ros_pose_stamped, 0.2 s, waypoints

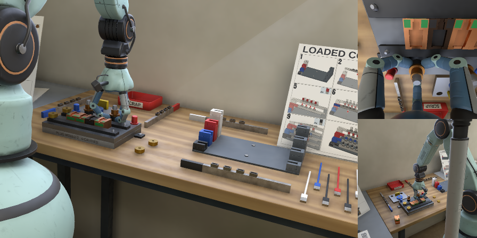R 414 25 30, 0 0 -100, 50 86 0, 19, tips 0 -19 132, 15 8 132, -14 8 132. Base. Camera -483 -500 381, 89 34 -31, 37 -92 7
pose: {position: {x: 0.4138, y: 0.0254, z: 0.0303}, orientation: {x: 0.261, y: 0.965, z: 0.002, w: 0.000}}
gripper: {position: 0.0189}
thumb: {thumb_x: 0.0000, thumb_y: -0.0188, thumb_z: 0.1319}
index: {index_x: 0.0150, index_y: 0.0083, index_z: 0.1321}
middle: {middle_x: -0.0144, middle_y: 0.0080, middle_z: 0.1322}
base: {forward: 0.0000, left: 0.0000, turn_left: 0.000}

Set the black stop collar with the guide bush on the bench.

pose: {position: {x: 0.4138, y: 0.0254, z: 0.0453}, orientation: {x: 0.261, y: 0.965, z: 0.003, w: 0.000}}
gripper: {position: 0.0043}
thumb: {thumb_x: 0.0000, thumb_y: -0.0137, thumb_z: 0.1289}
index: {index_x: 0.0062, index_y: 0.0034, index_z: 0.1269}
middle: {middle_x: -0.0058, middle_y: 0.0031, middle_z: 0.1270}
